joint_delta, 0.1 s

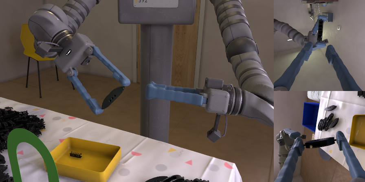R joints 39 25 -30 92 92 -81 -121, 640 -59 207, 35 71 -61, 9 -68 -73, 83. L joints 42 12 -17 47 148 -104 107, 634 44 221, 0 -100 9, 98 2 21, 34. Camera 1203 93 436, -92 -14 -35, -15 99 0

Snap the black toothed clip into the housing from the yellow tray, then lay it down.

R448457572468595569342494 L500500500499500500500500
